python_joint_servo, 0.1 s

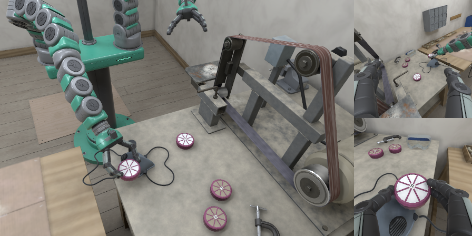R joints 45 16 -36 14 116 6 8, 917 -151 888, 80 23 -55, 29 -96 3, 67, tips 0 -46 145, 12 36 147, -12 41 147. L joints 25 0 27 32 39 8 -33, 604 258 1185, 82 -50 -27, -57 -78 -28, 126, tips 0 75 145, 12 -74 147, -12 -74 147. Camera 1387 -301 1610, -58 42 -70, 51 85 8
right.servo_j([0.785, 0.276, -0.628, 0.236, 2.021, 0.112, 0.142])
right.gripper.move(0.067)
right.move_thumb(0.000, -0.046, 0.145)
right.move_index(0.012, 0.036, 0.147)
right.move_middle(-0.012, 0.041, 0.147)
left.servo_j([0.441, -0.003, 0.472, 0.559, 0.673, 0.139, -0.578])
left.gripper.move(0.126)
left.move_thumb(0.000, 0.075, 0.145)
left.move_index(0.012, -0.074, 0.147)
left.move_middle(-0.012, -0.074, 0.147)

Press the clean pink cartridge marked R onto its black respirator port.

right.servo_j([0.559, 0.270, -0.574, 0.283, 2.177, 0.037, 0.122])
right.gripper.move(0.052)
right.move_thumb(0.000, -0.023, 0.142)
right.move_index(0.012, 0.021, 0.144)
right.move_middle(-0.012, 0.018, 0.143)
left.servo_j([0.442, -0.003, 0.473, 0.559, 0.672, 0.139, -0.578])
